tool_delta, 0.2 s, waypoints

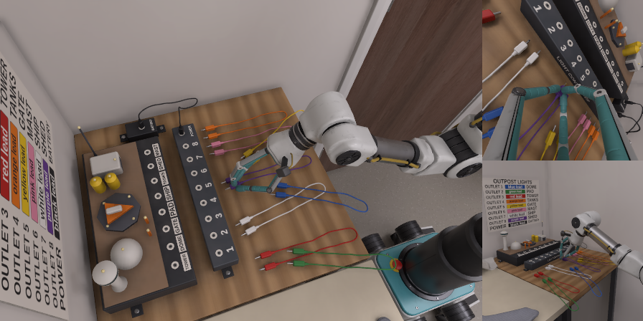R 25 765 386, -61 78 -14, -57 -31 76, 5, tips 0 -11 199, 3 2 198, -9 8 199. Base. Camera 802, 4 86 51, 100 -5 0

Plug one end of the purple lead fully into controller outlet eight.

R507504490500500500495t500505499i501501501m506492497 B500500500
